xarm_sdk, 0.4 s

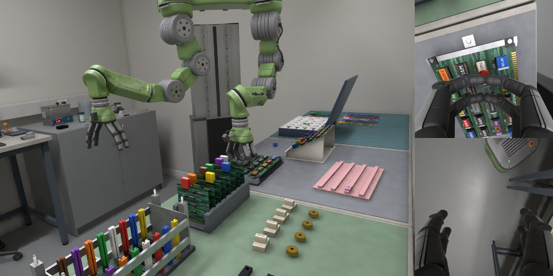R 226 -519 141, 0 0 -100, 57 82 0, 126, tips 18 -74 147, 18 74 147, -18 74 147, -18 -74 147. L 363 -31 41, 1 0 -100, -87 -49 -1, 0, tips 18 7 128, 18 -5 128, -18 -7 132, -18 6 131. Base. Camera 1348 -353 425, -95 19 -26, 21 98 -6
right.set_servo_cartesian([226.1, -519.1, 140.5, 180.0, -0.2, 145.2])
right.set_gripper_position(850)
right.move_thumb(18.4, -73.8, 146.7)
right.move_index(18.4, 73.7, 146.7)
right.move_middle(-18.4, 73.7, 146.7)
right.move_ring(-18.4, -73.7, 146.7)
left.set_servo_cartesian([362.8, -30.7, 40.9, -179.4, -0.2, -61.0])
left.set_gripper_position(0)
left.move_thumb(18.4, 7.3, 128.4)
left.move_index(18.4, -4.7, 128.4)
left.move_middle(-18.4, -6.6, 131.7)
left.move_ring(-18.4, 6.4, 131.5)
base.move(0.0, 0.0, 0.0)

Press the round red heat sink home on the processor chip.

right.set_servo_cartesian([226.3, -519.1, 140.6, 180.1, -0.2, 145.1])
right.move_middle(-18.4, 73.6, 146.7)
left.set_servo_cartesian([358.5, -26.4, 22.8, -180.0, 0.9, -61.0])
left.move_thumb(18.4, 6.5, 130.5)
left.move_index(18.4, -4.5, 130.8)
left.move_middle(-18.4, -4.5, 130.6)
left.move_ring(-18.4, 4.4, 130.4)
